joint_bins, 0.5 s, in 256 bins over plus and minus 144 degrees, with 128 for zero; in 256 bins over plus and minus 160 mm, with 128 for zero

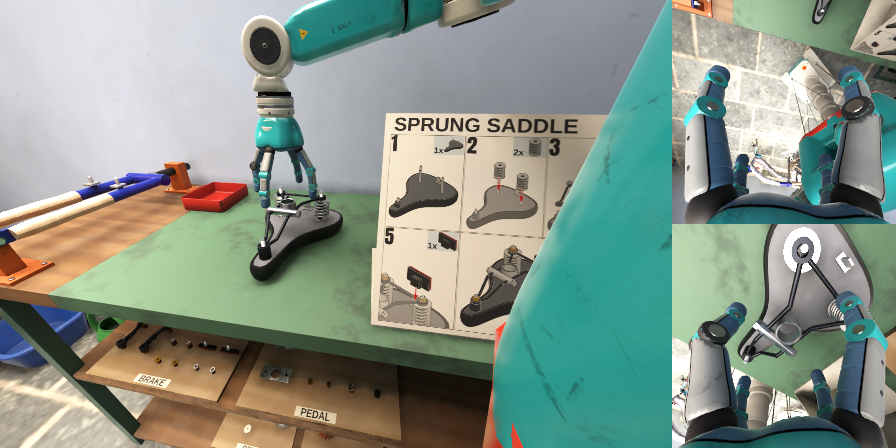R joints 82 66 -88 96 -84 73 19, 486 -314 132, 0 1 -100, -90 -44 -1, 100, tips 0 -57 126, 71 0 123, 0 57 127, -68 0 124. L joints 134 21 -82 44 -51 112 -32, 420 -9 525, 0 0 -100, 0 -100 0, 126, tips 0 73 123, 73 0 123, 0 -73 123, -73 0 123. Torso joints 518. Base. Head -49 29. Camera 136 -68 279, 58 -66 -48, -75 -66 0

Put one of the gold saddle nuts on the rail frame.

128 128 128 128 128 128 128 255 128 123 127 133 128 124 128 130 128 123 128 124 128 128 128 128 128 128 128 255 128 128 128 128 128 128 128 128 128 128 128 128 128 128 128 128 128 128
